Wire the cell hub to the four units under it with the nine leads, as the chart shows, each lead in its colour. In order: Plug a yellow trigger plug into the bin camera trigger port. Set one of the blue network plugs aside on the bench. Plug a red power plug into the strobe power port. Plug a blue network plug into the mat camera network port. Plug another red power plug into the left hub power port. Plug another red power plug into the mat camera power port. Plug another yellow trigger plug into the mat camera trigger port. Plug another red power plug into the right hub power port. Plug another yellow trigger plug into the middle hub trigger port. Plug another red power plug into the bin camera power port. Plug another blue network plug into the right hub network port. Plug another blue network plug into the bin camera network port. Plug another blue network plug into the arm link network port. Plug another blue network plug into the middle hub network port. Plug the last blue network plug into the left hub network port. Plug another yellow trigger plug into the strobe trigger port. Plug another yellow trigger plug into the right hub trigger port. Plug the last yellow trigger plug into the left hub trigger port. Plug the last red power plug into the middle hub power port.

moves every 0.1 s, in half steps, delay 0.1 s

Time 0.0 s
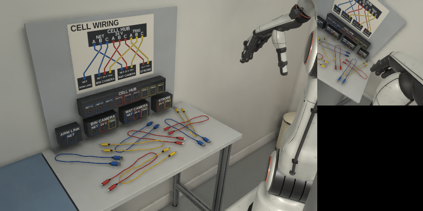C528 R600583491500600501437500578137t521485675i530648677m506649678r482650673l460647646e587536373

hold
Ri499500500m500498500
Ri497500500m500473498r500485502l500497502
Ri494500500m501437479r501441491l502469509
Ri493500499m502422446r502416458l509424494
Rm503443439r503428424l511413455
Rm502476455r501466433l506444432
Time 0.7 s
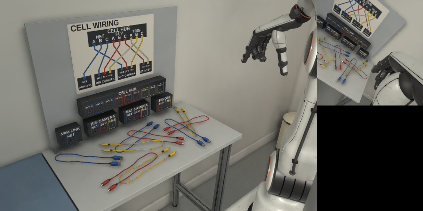C528 R600583491501600501438500578104t521484675i523646677m507574641r484574648l466590651e587536373

Rm501495482r501493464l502483451
Rm500498491r501500491l501500480
Ri499501500m500500494r501500497l501501493
R473516500488510499500t500506501i499496500m500500495
R431544502470524499500t500511501i500490500
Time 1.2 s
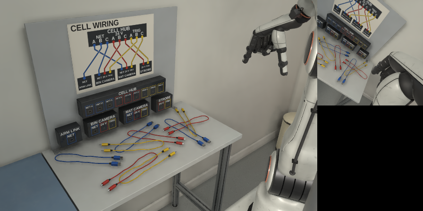C528 R598585490500600498440502580096t521485676i521642678m508562606r486557594l470555586e588536373

R401562504461534498500t500513501i500488500
R394564503464538496500t500513501i500489500
R395558502471540492500t500513500i500488500
R394556499478540491500t500512500i500488500
R391554498486540489500t500510500i500489500
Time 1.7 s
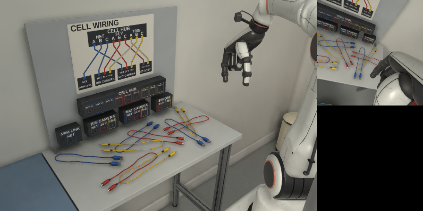C528 R570601490498594466472532590064t522507677i521622678m508562606r486557594l470555585e594535380

R391550498494538488500t500511500i500488496
R387546495501536488500t500510500i500488489
R389542494506534490500t500509497i501488482
R389536490512534494500t500508493i502489483
R388532488519530497500t500510485i502490489
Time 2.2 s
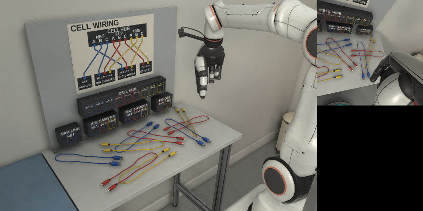C528 R539614488497594467508533594039t522522674i523602660m508562606r486557594l470555585e593535388

R387528482521528501500t501508484i502490496
R385526478521526505500t500504490i501494499
R387518473522522509500t501506492i500495500
R389512467524518512500t501510495i500495500
R390508460524514517500t502511496
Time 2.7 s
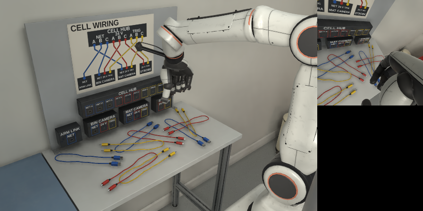C528 R510620484490599486528516595024t523532657i524593657m509562605r486557594l470555585e589535392

R394506456522512520500t501508499i500496500
R397504448521510523500t501503500
R400504441517508525500t500501500i500498500
R403502438516506528500t500502499
R403502438516504528500t500504499
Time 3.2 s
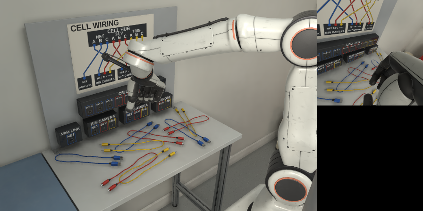C528 R476621470469595510536502593012t524542655i525589657m509562605r486557594l470555585e581536393

R431500454513502520500t501502499i501496498l500501499
R471498479t501507497i502491496m500500496r500501497l501501497
R499498498t500501500i500498499m501500500r500501500l501500500
Rt500505498i500496498m500500498r500501497l501500498
Rt500498502i499505502m500500503r500500502l500500502
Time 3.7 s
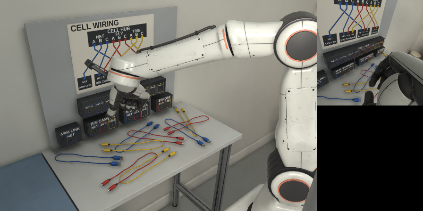C528 R466621464461591516537499593005t525547653i526584655m509562603r486557593l470555584e578536393

Rl500500501
hold
R505496502
hold
R505498502
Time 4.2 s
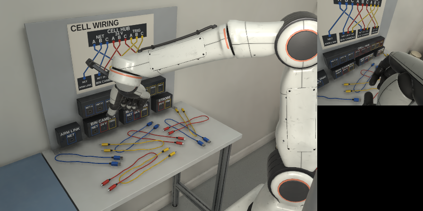C528 R467621464461591516537500593008t525546655i525588656m509562606r486557594l470555585e579536393

hold
hold
hold
R502504499
R502514499e500516500
R503524501e502530499
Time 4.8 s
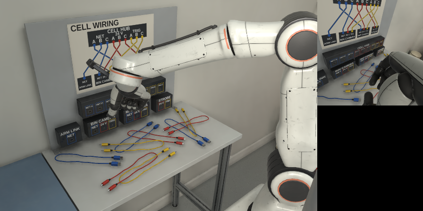C528 R467623464461591516537500593008t525546655i525588656m509562606r486557594l470555585e579537393

R503534501e502540499
R503542501e500542500
R503552501e498542501
R503550501e498542501
R502544499e500542500
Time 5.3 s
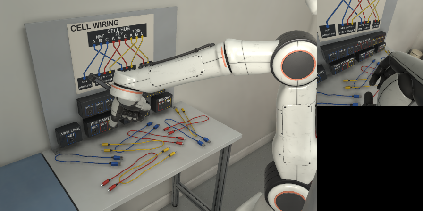C528 R467635464461591516537500593008t525546655i525588656m509562606r486557594l470555585e578548393

R504538498e502542499
R504538500e502540499
R503538501e500542500
R501538502e500542500
R503540501e500542500
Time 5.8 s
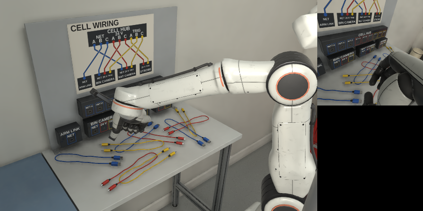C528 R467645464461591516537500593008t525546655i525588656m509562606r486557594l470555585e579557393

R503542501e500542500
R502540499e500540500
R502538499e500540500
R502538499e500540500
R503536501e502542499
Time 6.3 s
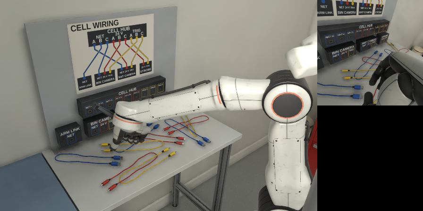C528 R467656464461591516537500593008t525546655i525588656m509562606r486557594l470555585e578569393

R503540501e502542499
R503538501e500540500
R503540501e500540500
R502534499e502540499
R502528499e504542498
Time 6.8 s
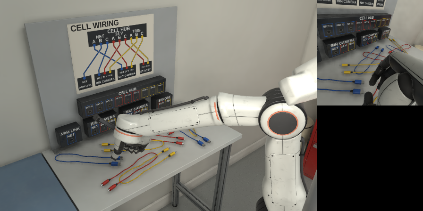C528 R467668464461591516537500593008t525546655i525588656m509562606r486557594l470555585e579582393

R502516499e504530498
R503504501
hold
hold
hold
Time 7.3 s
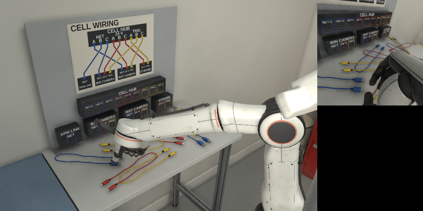C528 R467670464461591516537500593008t525546655i525588656m509562606r486557594l470555585e579586393

hold
B501500500
B508498500
B521494500
B535489500
B546486500
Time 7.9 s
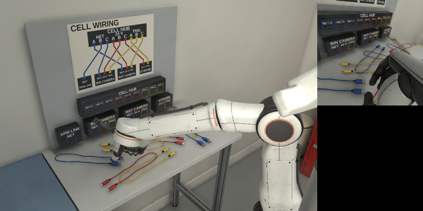C528 R465670470461591516537499593008t525546655i525588656m509562606r486557594l470555585e576586401

B553485500
B554485500
B553485500
B545487500
R504498498 B534490500
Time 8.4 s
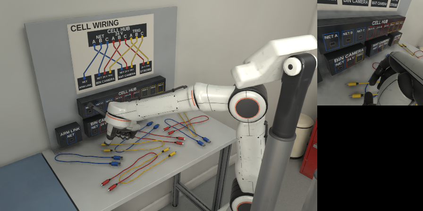C528 R454671495461591516537500593008t525546655i525588656m509562606r486557594l470555585e566586423

B522493500
hold
hold
hold
hold
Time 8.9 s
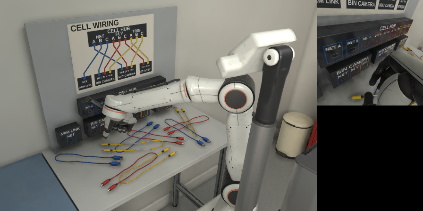C528 R451670504461591516537500593008t525546655i525588656m509562606r486557594l470555585e563586433

R501508506
R501516511
R499528512
R499536512
R500548509
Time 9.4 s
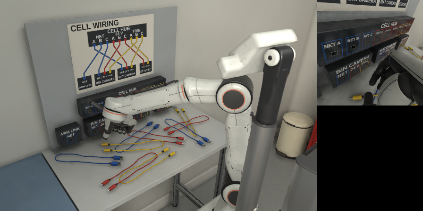C528 R450675506461591515537500593008t525546655i525588656m509562606r486557594l470555585e560586434

R502552508
R503534505
hold
hold
R502498499
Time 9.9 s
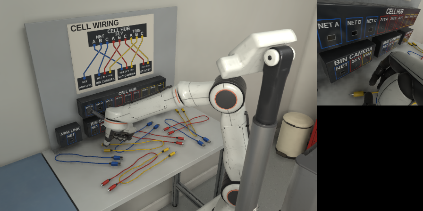C528 R450684508461591516537500593008t525546655i525588656m509562606r486557594l470555585e557587435

R498502501
R483512506
R469524509
R472530507
R487526505
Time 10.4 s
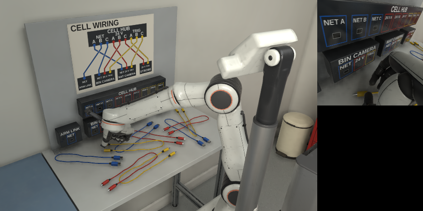C528 R446687509461591515537500593008t525546655i525588656m509562606r486557594l470555585e552588437

R496520502
R502514499
R504506500
Rt499500500
R503502501
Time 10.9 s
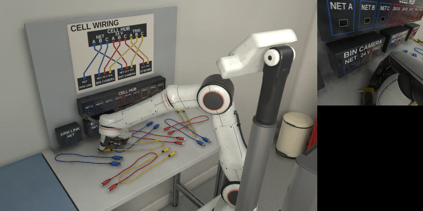C528 R444692510461591516537500593008t526546654i525588656m509562606r486557594l470555585e549590438

Rt498499500
hold
Ri499501501
hold
Rt498500501
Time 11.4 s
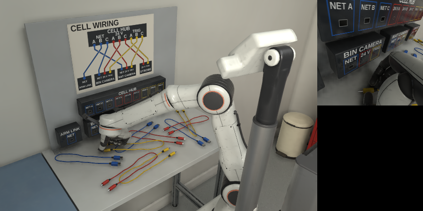C528 R444692510461591516537500593008t525545654i525588656m509562606r486557594l470555585e548590438

hold
Rt499504501i500497501
Rt500505500i501495500
hold
Rt500503500i501495500
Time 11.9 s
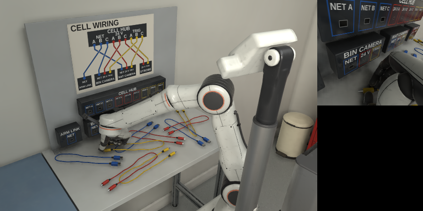C528 R444692510461591516537500593003t525549655i525585657m509562606r486557594l470555585e548590438

Ri500495500
Rt499502500i500495500
Rt500500499i500499499
Rt500503497i501496497m500500496r500500497l500501497
Rt500507497i501494496m500499495r500500496l501500496
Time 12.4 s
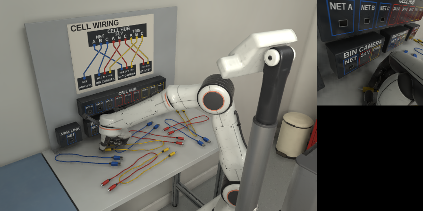C528 R444692510461591516537500593000t525550655i526580657m509561605r486557594l470555585e549590438

Rt500507497i501493496r500500496l501501496
R503498501t500508497i501493497m500500495r500500496l501501496
R503490501m500500495r500500496l501501496
R503480501t500507498i501494498r500501496
R502470499t500505499i501496499m500500496r500501496l500501497
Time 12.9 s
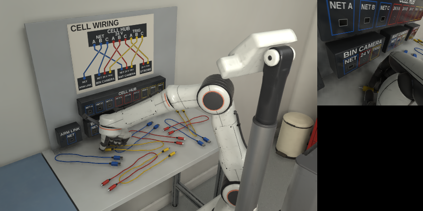C528 R444692510461591515537500593000t525551653i526579655m509561598r486557588l470557579e549590438

R502464499t500503499i500498499m500500496r500501496l500501497
R502456499m500500496r500501496l500501497
R503456501m500501497l500501497
R503474501t500504499i501496499m500502498r499502498
R503492501
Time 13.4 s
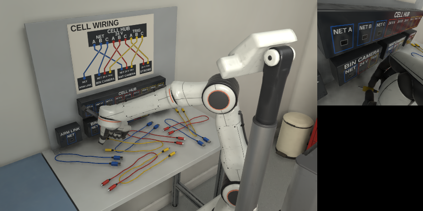C528 R444681510461591516537500593000t525551654i526580656m509562592r486558582l469559574e553588437

Rm500502499r499502499
Rm500501499
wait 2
R502498499
R499498498
hold
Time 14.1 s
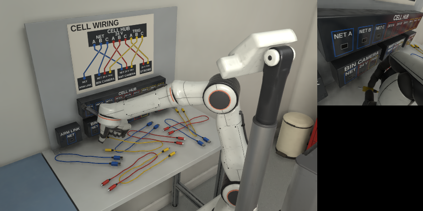C528 R444681510461591516537500593000t525551655i526579657m509564590r486560581l469559573e553588437

hold
hold
R536490486500524500500t501505498i501495498m500500501l501500501
R569482476500548500500t501508496i501492496
R576478477500556500500t502513494i502488494
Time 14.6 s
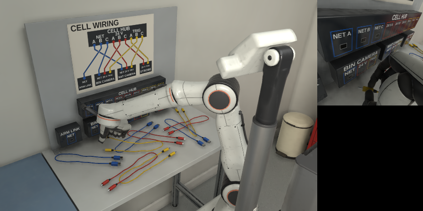C528 R446681509462591518543500590000t525552655i526579657m509564590r486560581l469559573e553588436

R563480495497558499500t502515492i503486492m500500499l500500499
R533482530496558497500t502517491i503484491r500501499
R510484563496556497500t502519489i503482489
R488502569498538496500t502521488i502480487m500500499r500501499
R480516562499522498500t503522487
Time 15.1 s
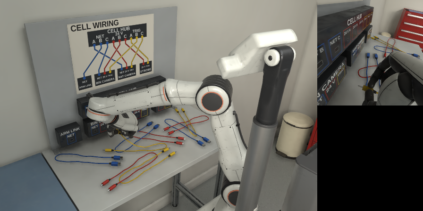C528 R459675515477591534585501553000t525552654i526578656m509564590r486561580l469559573e541593441

R480522544r500500499
R483516529
R491508514503500501500
Rt502520489i503481488l500501500
Rt501518490i502483490
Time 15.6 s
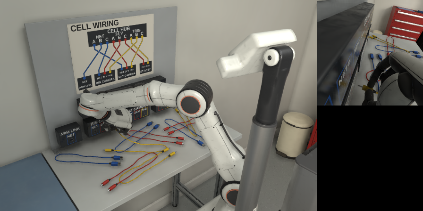C528 R455680524480592535588500548000t526553654i528578656m509564589r486561580l469559572e534597445

Rt501514493i502487493m500501498r499501498l500501499
Rt501510495i502491495
hold
Rm500500501
hold
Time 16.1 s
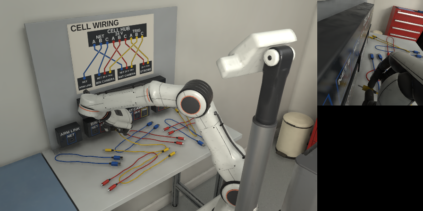C528 R455680524480591536588501548000t525552654i526578656m509565587r485562578l468560571e534597445

Rr500500501l501499501
R502502504500490500500
R502504508500478500500
R501502511500482500500t501511494i502490494
R497498508t501513493i502488493
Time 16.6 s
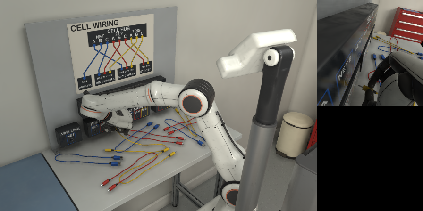C528 R454681525478591534584500555000t525552654i526578656m509565589r485562579l468559572e536596444

R496498506r500500499
R498498505t500510495i501491495
R500498504t501510495
R500498504
R500492504
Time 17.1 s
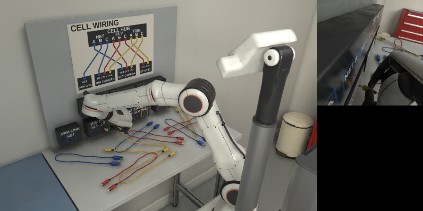C528 R453681526477591533582500557000t525552654i526578656m509565589r485561579l468559572e536596445

R501488502t501512494i502489494
R501490502t502514493i503486493
R501494502t502517491i503484491
Rt503519489i504482489
Rt503521488i504480488
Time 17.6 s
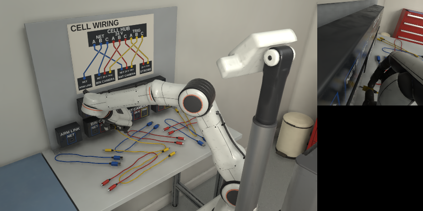C528 R453680527477591533582500557000t525553654i526578657m509565589r485561579l468559572e536596445

Rt504522487i505479487
R500496504500498500500
R499496507500496500500
R497496508
R498496510
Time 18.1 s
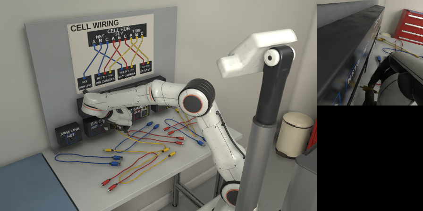C528 R453680527477592533581500558000t525553654i526578657m509565589r485561579l468559572e536596445

R497496511
R495496512501498502500
R493496513
R492496515
R490496516
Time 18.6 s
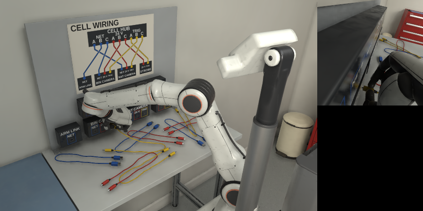C528 R452679529476591533581500559000t523553654i526579657m509565589r485561579l468559572e535597446

R491496514
Rt505521488i505479486
hold
hold
R496496506t503512494i502487493
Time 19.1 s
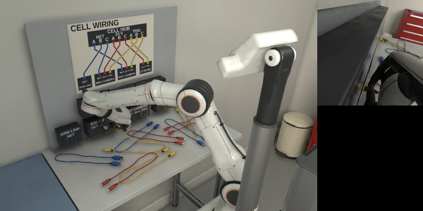C528 R451680529476591533581500559000t522553654i526579657m509565589r485561579l468559572e534597447

R497496504t500501500i500499500
R499494503t500499500i500501500
R499492503t501498500i500502500
R504482495499500498500t501497500i500502500
R513470486t500497500i499503500
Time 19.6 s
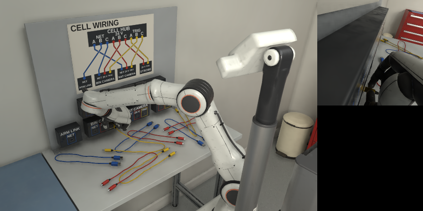C528 R451678530476591533581500559000t522551654i526580657m509565589r485561579l468559572e535597446

R528458472t501494500i499508500m500498506r500498505l501498505
R548456462501504502500m500499508
R581460465503512501500t502497500m500499508r500497510l501497508
R609470475503520501500m499500509r500499506l501499505
R621476499504526503500m499499508r500500505l501500504
